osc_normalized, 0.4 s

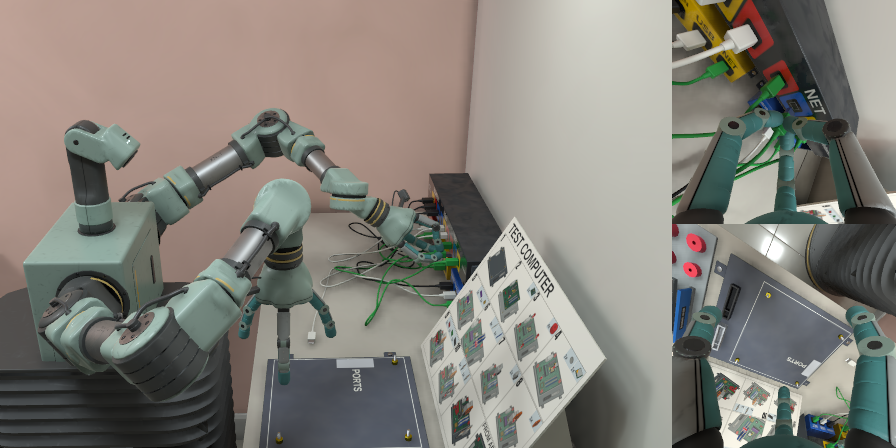R 389 -272 164, 0 0 -100, 0 100 0, 142, tips 0 -82 147, 71 41 147, -71 41 147. L 700 164 110, 82 -1 -57, 57 0 82, 5, tips 0 7 142, 12 -3 143, -12 -3 143. Base. Camera 446 -1233 805, 2 91 -41, 100 -2 0

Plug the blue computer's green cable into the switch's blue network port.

[0.000, 0.000, 0.000, 0.000, 0.000, 0.000, -1.00, 0.000, 0.000, 0.000, 0.000, 0.000, 0.000, 0.000, 0.000, 0.000, 0.009, 0.000, 0.002, 0.000, 0.000, 0.000, 0.89, 0.000, 0.000, 0.000, 0.000, 0.000, 0.000, 0.000, 0.000, 0.000, 0.000, 0.000, 0.000]
